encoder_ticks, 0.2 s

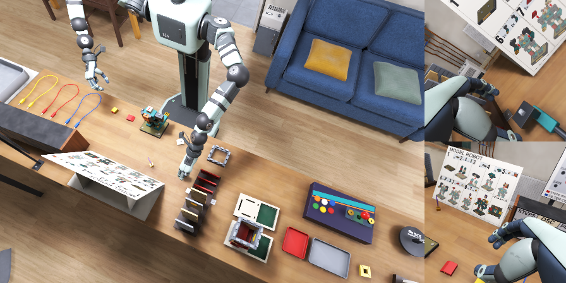R joints 153 50 -6 128 -8 4 -26, 450 -217 203, -1 58 -82, 100 0 -1, 36, tips 13 15 105, 19 64 105, 5 63 106, -8 34 55. L joints 102 42 51 71 31 1 -56, 646 317 110, 0 -3 -100, -100 4 0, 64, tips 12 -2 105, 20 -78 106, 6 -78 105, -8 -34 55. Torso joints 769. Base. Camera 964 521 1154, -43 -13 -89, -40 91 6
3788,2615,1984,3504,1957,2092,1747,36,13,15,105,19,64,105,5,63,106,-8,34,55,3207,2524,2632,2859,2396,2055,1414,64,12,-2,105,20,-78,106,6,-78,105,-8,-34,55,769,0,0,2048

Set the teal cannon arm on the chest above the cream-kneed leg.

3784,2615,1985,3503,1956,2093,1746,36,12,15,105,19,64,105,5,63,106,-8,34,55,3169,2526,2664,2844,2394,2068,1393,56,13,-7,105,20,-74,106,6,-73,105,-8,-34,55,770,0,0,2048
